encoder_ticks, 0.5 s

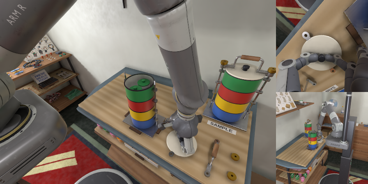R joints 48 52 9 107 -25 25 -75, 448 -325 34, 0 0 -100, 71 70 0, 16, tips 0 -22 157, 30 111 167, 0 17 159, -30 107 170. Torso joints 866. Base. Camera 115 -411 582, 58 52 -62, 60 -79 -11
2590,2643,2151,3269,1758,2334,1192,16,0,-22,157,30,111,167,0,17,159,-30,107,170,866,0,0,2048

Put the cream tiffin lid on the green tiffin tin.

2598,2490,2165,3331,1804,2441,1237,2,0,-15,154,30,97,176,0,6,154,-30,96,176,866,0,0,2048
